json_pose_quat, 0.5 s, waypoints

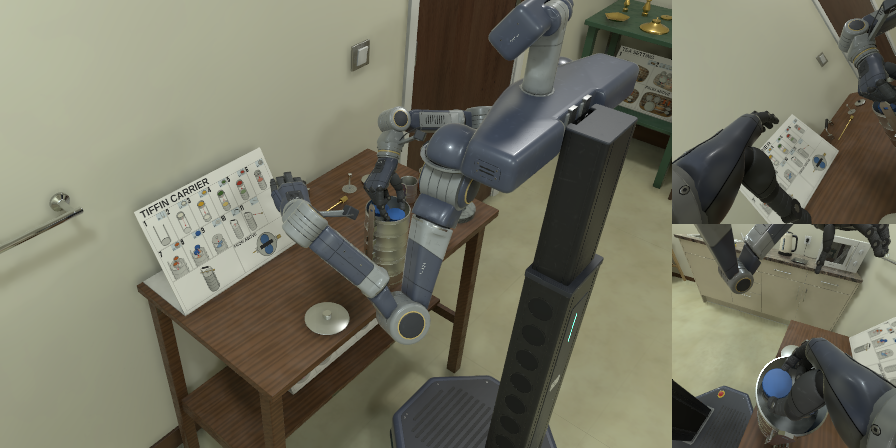R 312 82 234, -45 2 -89, 3 100 1, 29, tips 16 15 125, 15 73 125, 7 45 63, -10 43 56, -22 41 51. L 375 364 356, 41 -29 -87, -71 50 -50, 96, tips 15 28 114, 21 -121 115, 4 -122 116, -13 -122 112, -28 -118 91. Base. Camera -492 1180 1255, 53 -58 -62, -74 -67 0
{"right": {"position": [0.312, 0.082, 0.234], "rotation": [0.232, -0.013, -0.973, -0.007], "gripper": 0.029, "thumb": [0.016, 0.015, 0.125], "index": [0.015, 0.073, 0.125], "middle": [0.007, 0.045, 0.063], "ring": [-0.010, 0.043, 0.056], "little": [-0.022, 0.041, 0.051]}, "left": {"position": [0.375, 0.364, 0.356], "rotation": [0.120, -0.447, 0.856, -0.229], "gripper": 0.096, "thumb": [0.015, 0.028, 0.114], "index": [0.021, -0.121, 0.115], "middle": [0.004, -0.122, 0.116], "ring": [-0.013, -0.122, 0.112], "little": [-0.028, -0.118, 0.091]}, "base": [0.000, 0.000, 0.000]}

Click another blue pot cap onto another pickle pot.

{"right": {"position": [0.312, 0.083, 0.226], "gripper": 0.014, "thumb": [0.016, 0.023, 0.124], "index": [0.015, 0.065, 0.124], "middle": [0.007, 0.045, 0.064], "ring": [-0.011, 0.043, 0.055], "little": [-0.021, 0.041, 0.052]}}
